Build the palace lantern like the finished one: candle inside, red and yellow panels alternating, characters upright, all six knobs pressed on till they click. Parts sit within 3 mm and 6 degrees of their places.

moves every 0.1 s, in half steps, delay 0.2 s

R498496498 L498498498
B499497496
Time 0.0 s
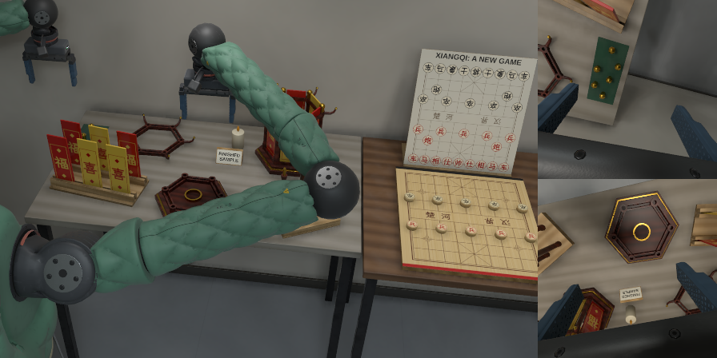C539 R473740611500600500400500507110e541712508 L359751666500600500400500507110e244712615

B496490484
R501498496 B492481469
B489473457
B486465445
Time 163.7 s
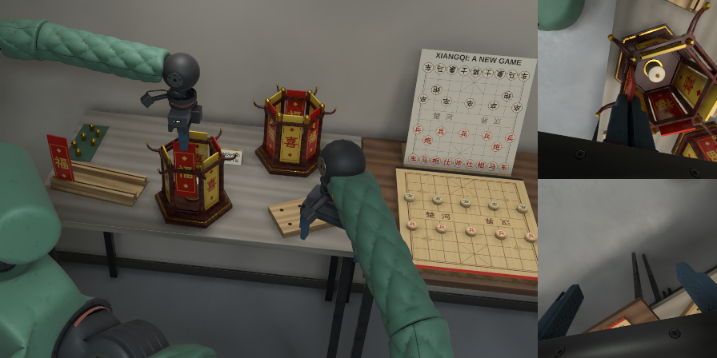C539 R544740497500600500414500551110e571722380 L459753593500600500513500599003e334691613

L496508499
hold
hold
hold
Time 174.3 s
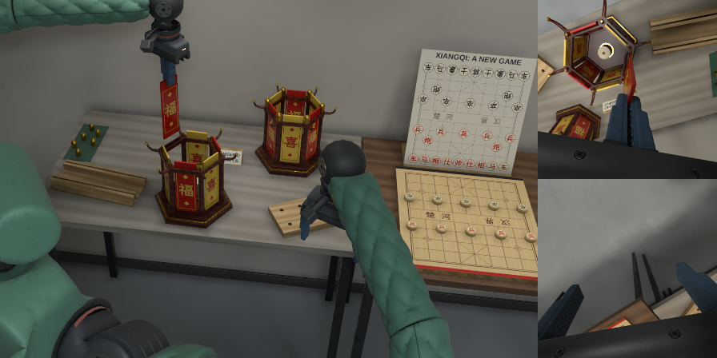C539 R544740497500600500414500551110e571722380 L448722621500600500421499562003e322678604

hold
hold
hold
hold
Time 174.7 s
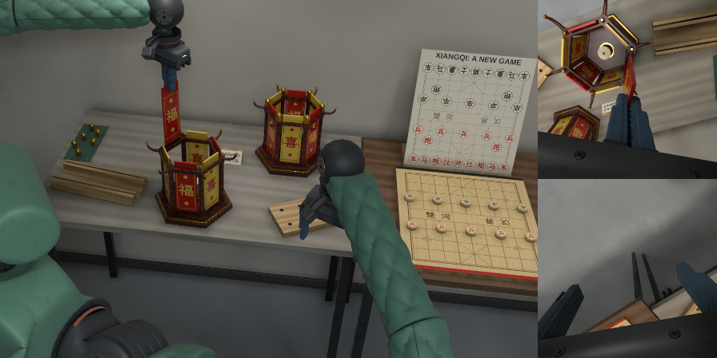C539 R543740497500600500414500551110e571722380 L448725621500600500421500562003e322679605

hold
hold
L496498499
L494498499
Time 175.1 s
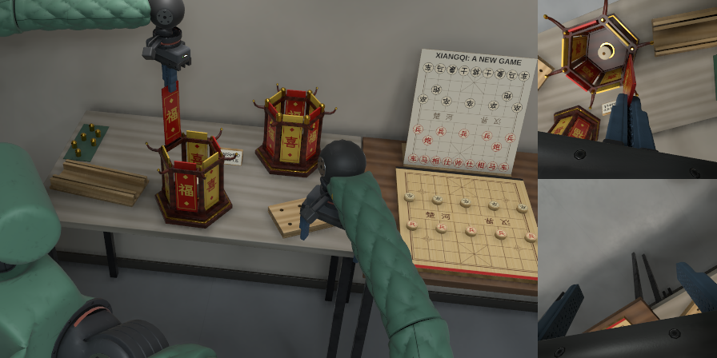C539 R544740497500600500414500551110e571722380 L448725621500600500421500562003e322679605

hold
L496496499
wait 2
L498504500
L498512500
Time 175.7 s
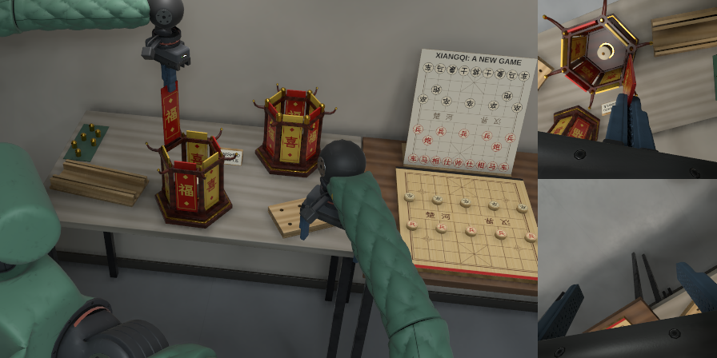C539 R544740497500600500414500551110e571722380 L448725621500600500421500562003e322679605

L496514499
L496510499
L496506497
hold
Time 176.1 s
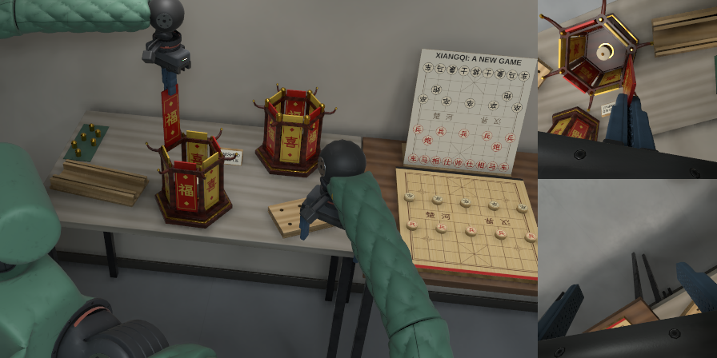C539 R544740497500600500414500551110e571722380 L448728621500600500421500562003e322680606

L498496500
hold
hold
hold
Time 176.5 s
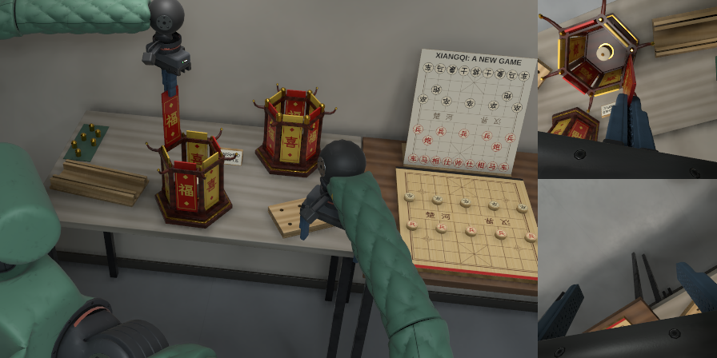C539 R544740497500600500414500551110e571722380 L448729621500600500421500562003e322681606

L496516499
L496540499e508514512
L496564499e507522516
L496582499e509532520
L496592499e508540522
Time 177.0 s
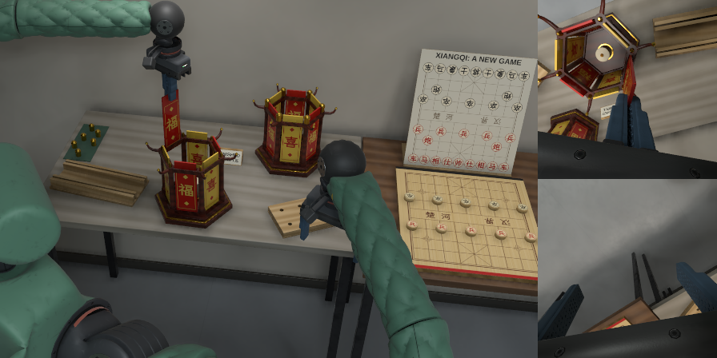C539 R544740497500600500414500551110e571722380 L448733621500600500421500562003e322682607

L498586500e511536520
L498568500
L496544497
L496522497
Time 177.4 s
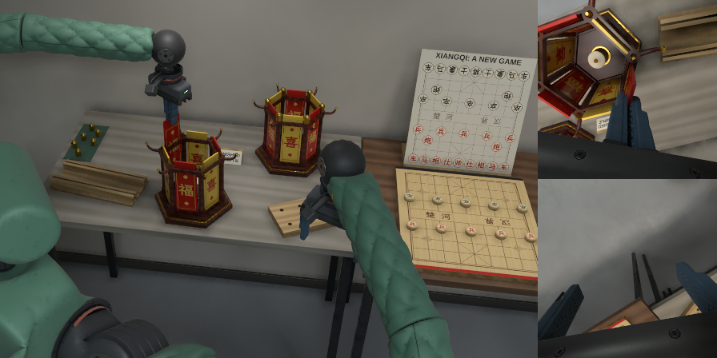C539 R544740497500600500414500551110e571722380 L448753621500600500421500562003e322689610

L498506500
L498498500
hold
hold
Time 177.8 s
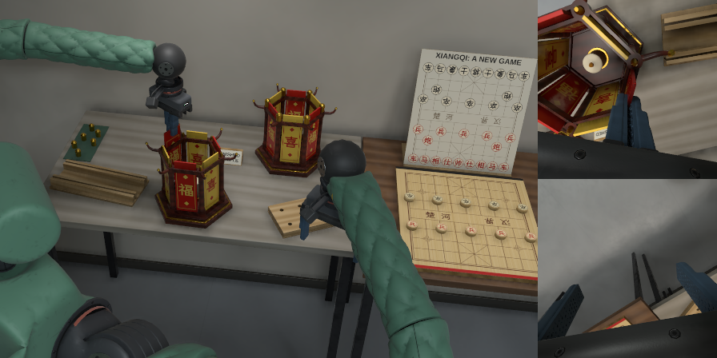C539 R544740497500600500414500551110e571722380 L448759621500600500421500562003e322692612

L498500498
L498502498
L498504498
L498506500
L496508499
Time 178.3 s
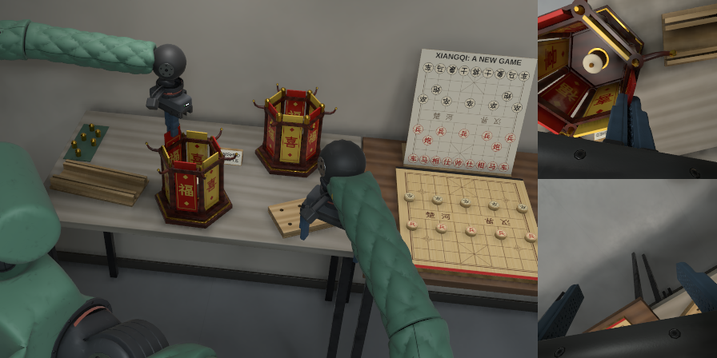C539 R544740497500600500414500551110e571722380 L448760621500600500421500562003e322692612

L496508499
hold
hold
L498498498
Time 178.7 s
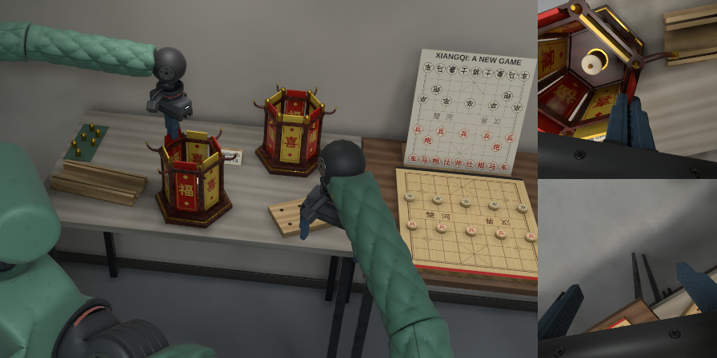C539 R544740497500600500414500551110e571722380 L448762621500600500421500562003e322693612

hold
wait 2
L496504499
L496510499
L498514500
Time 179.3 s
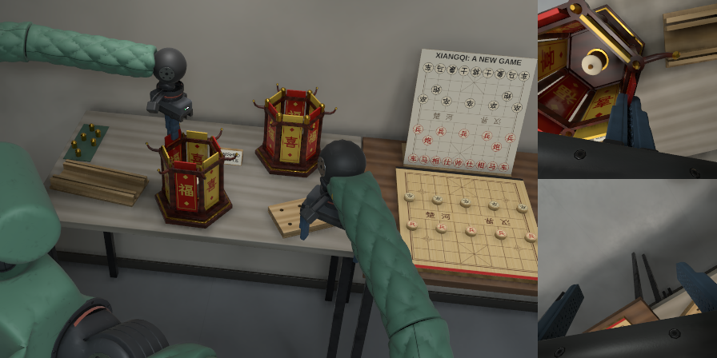C539 R544740497500600500414500551110e571722380 L448762620500600500421500562003e322693612

L498512500e511504504
hold
hold
hold
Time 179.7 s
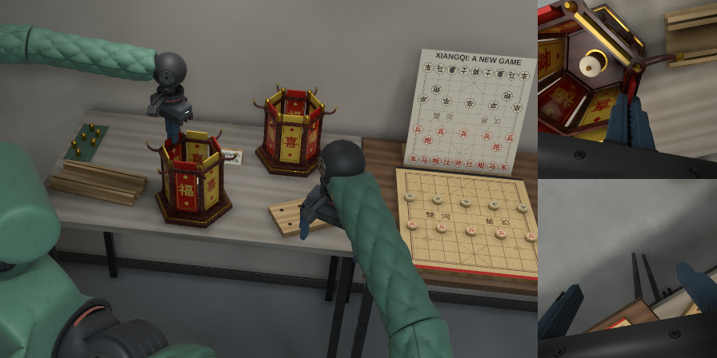C539 R544740497500600500414500551110e571722380 L448766621500600500421500562003e323694613

hold
L498498500
hold
L500498500
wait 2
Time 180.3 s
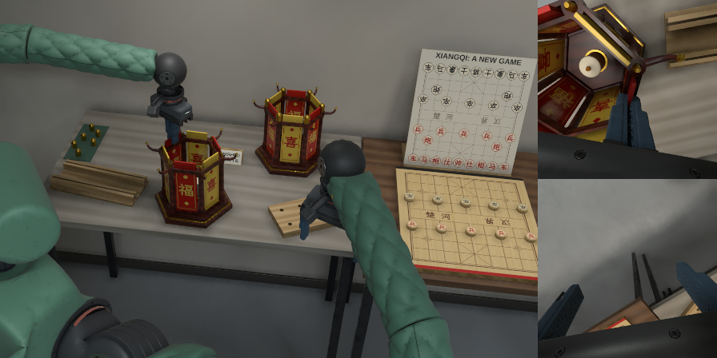C539 R544740497500600500414500551110e571722380 L448766621500600500421500562003e323694613

hold
L496498499500498498519
hold
hold
hold
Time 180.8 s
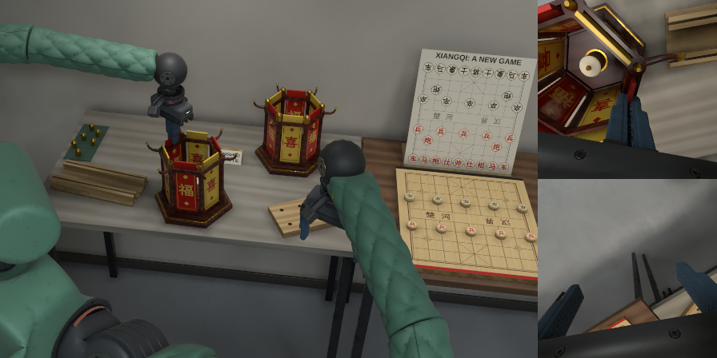C539 R544740497500600500414500551110e571722380 L448766621500600500421500561003e323694613

hold
hold
L498488500
L498470500
L483456505
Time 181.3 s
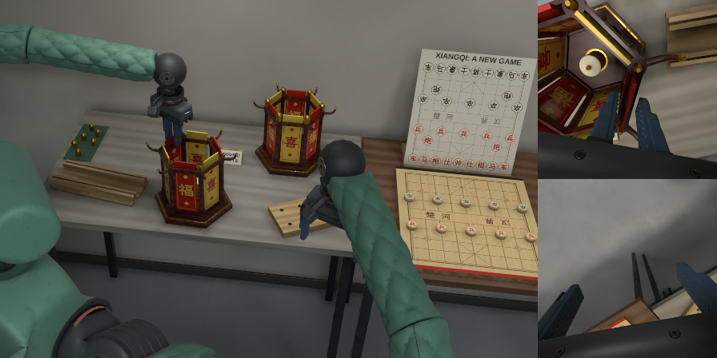C539 R544740497500600500414500551110e571722380 L448766621500600500421500561022e322694613

L458452517e471492491
L434470531500502500508e453504492
L418502538e440524496
L413530542e437538499
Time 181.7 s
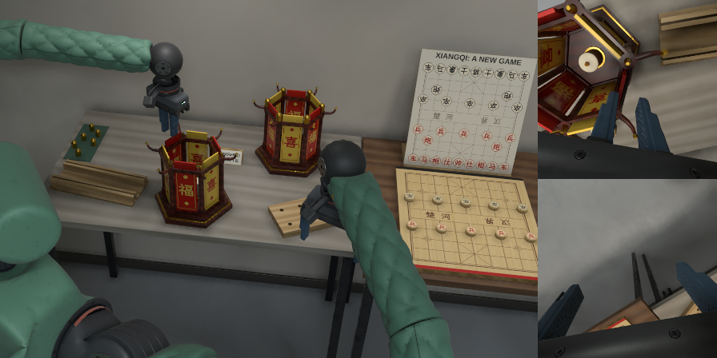C539 R544740497500600500414500551110e571722380 L445758623500600500421500561022e318692611

L413538544e438540497
L415538542e440538496
L414540540e440540494
L414540540e441538490
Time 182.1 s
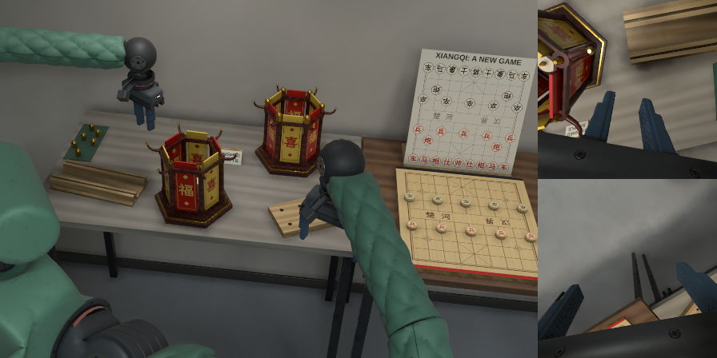C539 R543740497500600500414500551110e571722380 L426762632501600500421500562030e302698609

L413540542
L413538544
L413538542
L416538540e452534483
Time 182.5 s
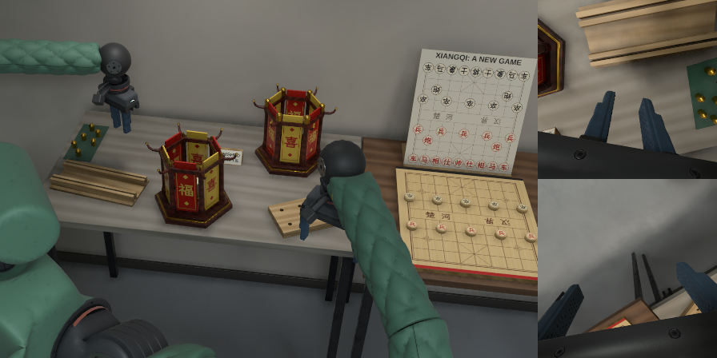C539 R544740497500600500414500551110e571722380 L408772641501600500421500562030e286707606

L413540542e454532482
L415540542e454536482
L416544540e458538483
L422554537e466536486
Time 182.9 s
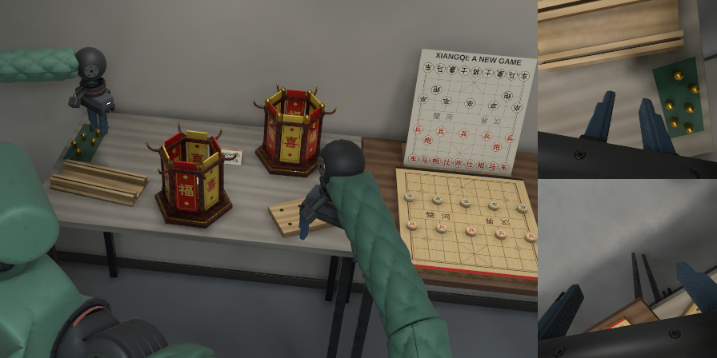C539 R543740497500600500414500551110e571722380 L389781651501600500421500562030e272716601

L434564531e477536492
L451564522e490526498
L478552508
L494528501
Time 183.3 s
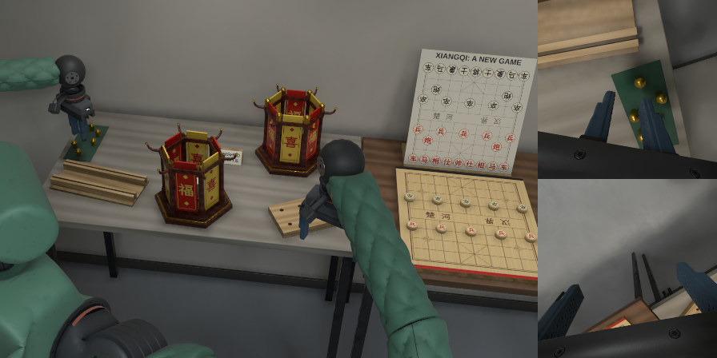C539 R543740497500600500414500551110e571722380 L373793659501600500421500562030e263724597

L498510498
L500502498
hold
hold
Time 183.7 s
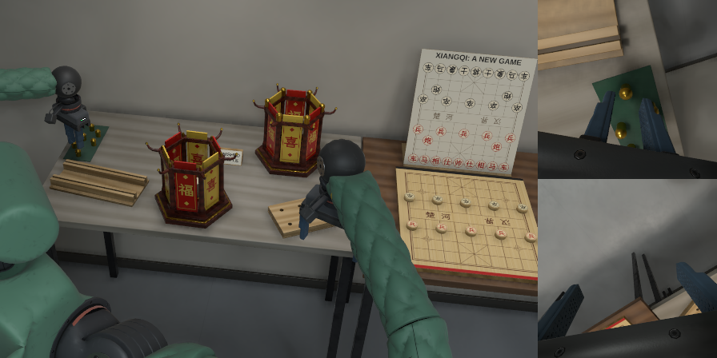C539 R543740497500600500414500551110e571722380 L369801661500600500421500562030e261727596

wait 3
L501496496
hold
hold
L500498500
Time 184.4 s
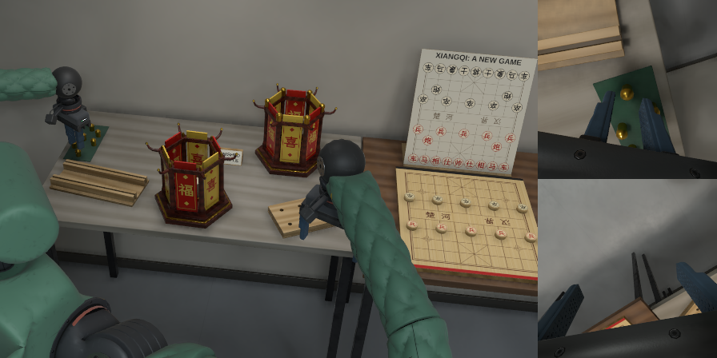C539 R543740497500600500414500551110e571722380 L370801660500600500421500562030e262727597

hold
hold
L498508498
L498520498500498502500e508514510
L498524498e512518512
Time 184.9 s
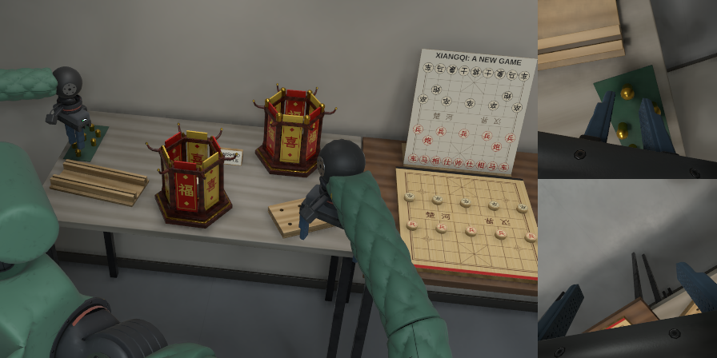C539 R543740497500600500414500551110e571722380 L370802661500600500421500562030e262727597

L500522498500500500500e508518510
L500512498
L498502498
hold
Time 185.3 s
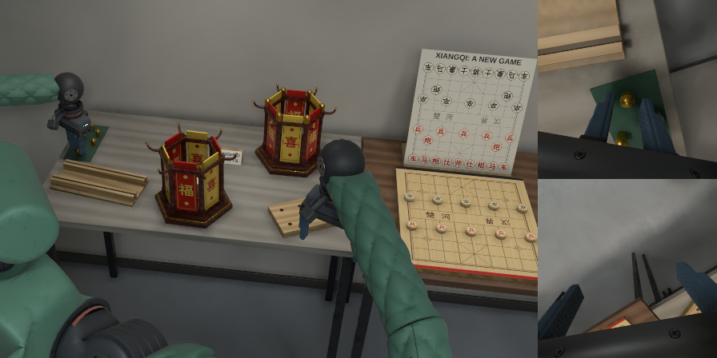C539 R543740497500600500414500551110e571722380 L370807660500600500421500561030e262731598

L500496498500500500470
hold
hold
hold
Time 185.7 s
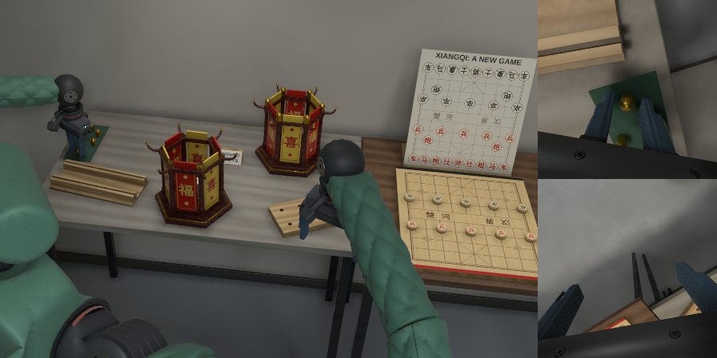C539 R543740497500600500414500551110e571722380 L370807660500600500421500561026e262731598

hold
hold
L498478498
L498454498
L502426498
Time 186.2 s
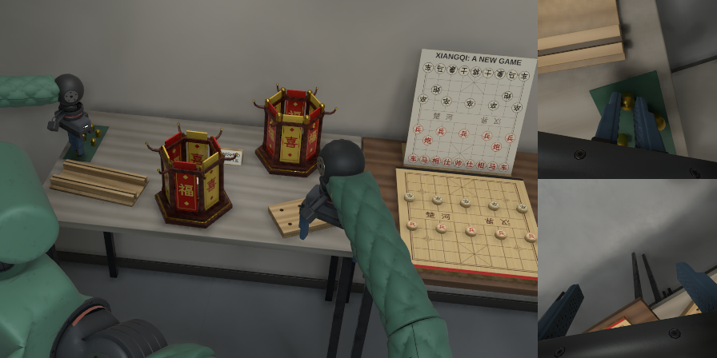C539 R543740497500600500414500551110e571722380 L370807660500600500421500561016e262731598

L507406495e510472502
L522398488e519464507
L540406479e532464516
L562422470e546460524
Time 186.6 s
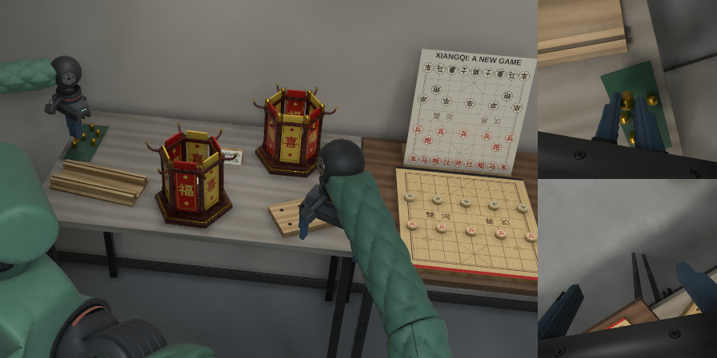C539 R543740497500600500414500551110e571722380 L371790660500600500421500561016e261728597

L576440463e554460528
L585454458e562462531
L587462458e565464532
L591464455e571466533
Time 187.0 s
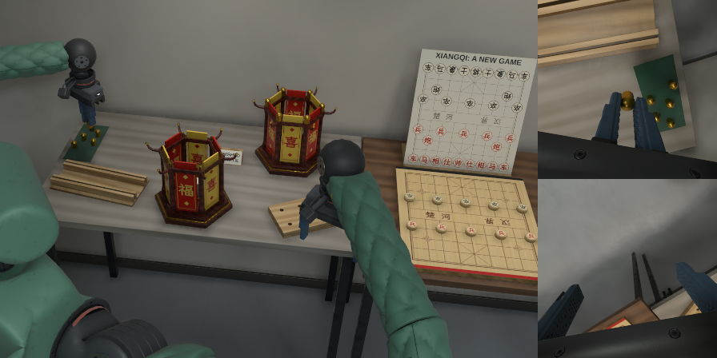C539 R543740497500600500414500551110e571722380 L386775653499600500421499561016e269719600

L589466457e574464529
L589466455e578464528
L587466456e581466526
L589466455e581462522
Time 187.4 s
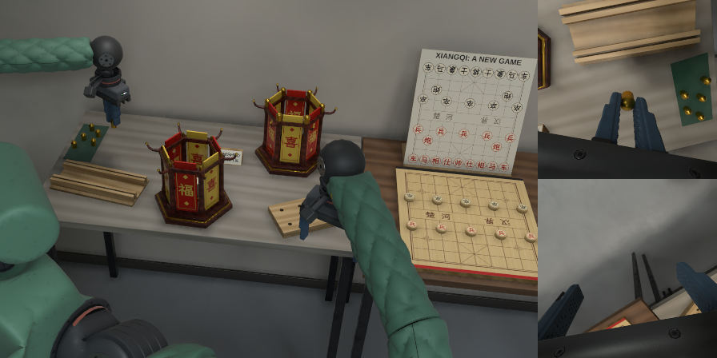C539 R544740497500600500414500551110e571722380 L406768644499600500421499561016e283711606

L589466457e584466521
L587464458e586470519
L587466458e589470516
L589466455e591468512
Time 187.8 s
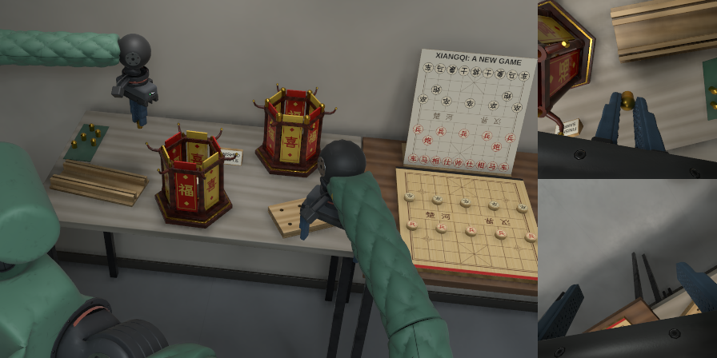C539 R544740497500600500414500551110e571722380 L426760634499600500421499561016e300702610

L587464456e592472510
L587464456e592476508
L585468458e593476504
L589466457e598474499
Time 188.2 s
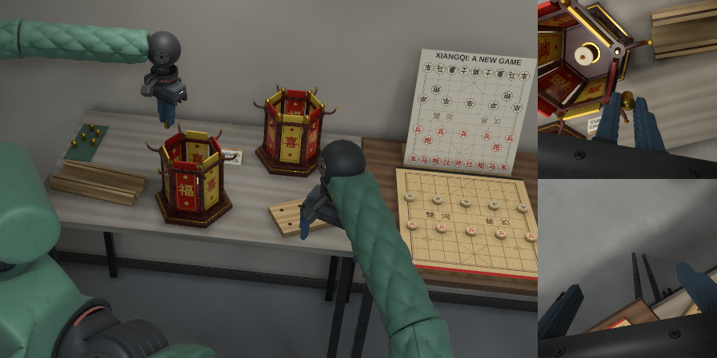C539 R544740497500600500414500551110e571722380 L446753624499600500421499561016e318695612

L589466455e600476497
L587474456e598482495
L587486456e598490495
L571522464e585508501
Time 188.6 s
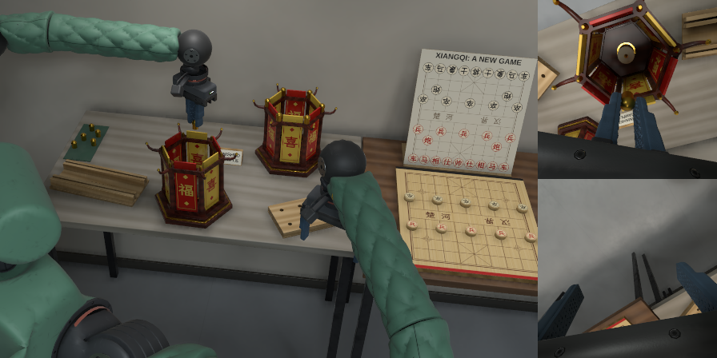C539 R544740497500600500414500551110e571722380 L467746615499600500421499561016e337688612

L554554473e568524508
L527558486e543528510
L507544495e523526510
L498522500e513516506
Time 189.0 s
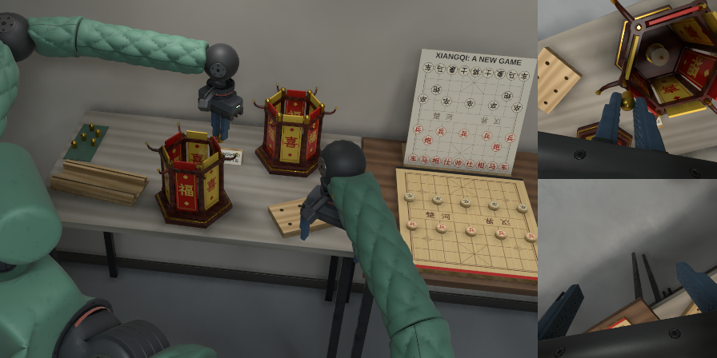C539 R544740497500600500414500551110e571722380 L482754607499600500421499561016e354688611

hold
L496500497
hold
hold
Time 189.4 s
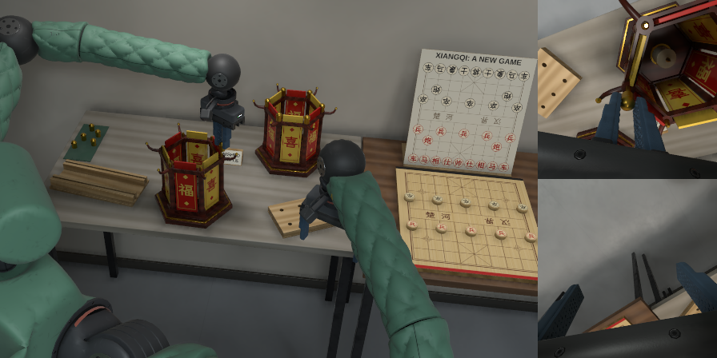C539 R543740497500600500414500551110e571722380 L482758607500600500421500561016e356690612

hold
hold
hold
L496496499
L494496499
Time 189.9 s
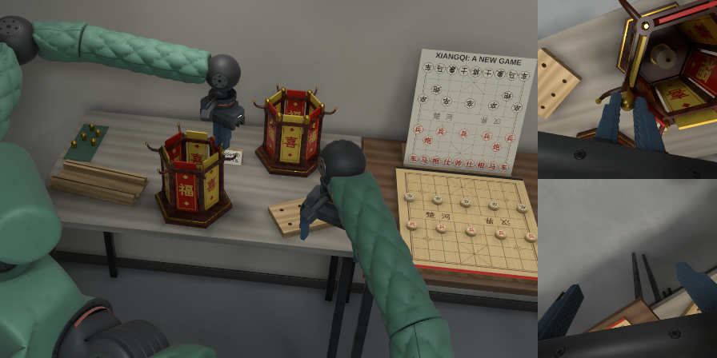C539 R544740497500600500414500551110e571722380 L482758607500600500421500561016e356690612

hold
L496498499
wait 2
L496500499
L496504497
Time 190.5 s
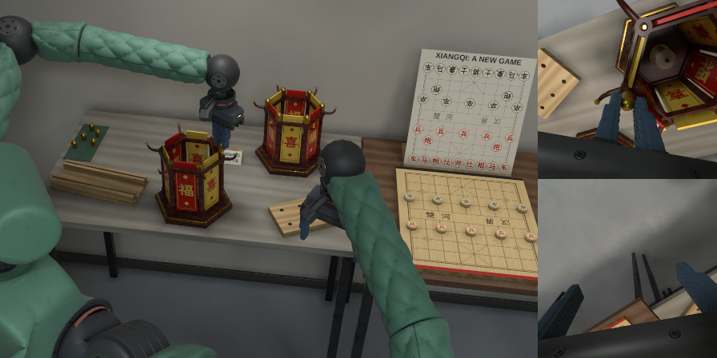C539 R544740497500600500414500551110e571722380 L482758607500600500421500561016e355690612

L496510497
L496514499
hold
L498500500
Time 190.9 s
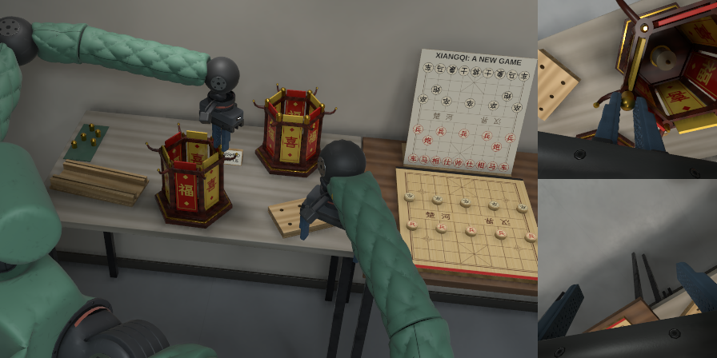C539 R544740497500600500414500551110e571722380 L481761607500600500421500561016e355691613

hold
hold
L496496499500500500510
L496498499500500500508
hold
